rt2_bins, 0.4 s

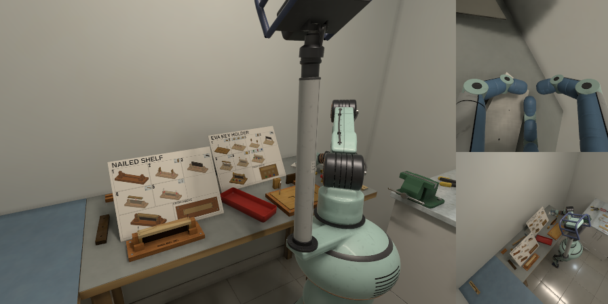R 565 -338 52, 91 29 -31, 40 -83 38, 17, tips 0 -16 133, 14 8 133, -17 6 134. Base. Camera -524 675 634, 84 -41 -35, -44 -90 0

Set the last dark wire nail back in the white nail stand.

0 125 127 148 125 168 114 227 128 128 128 128 128 128 130 130 127 128 128 128
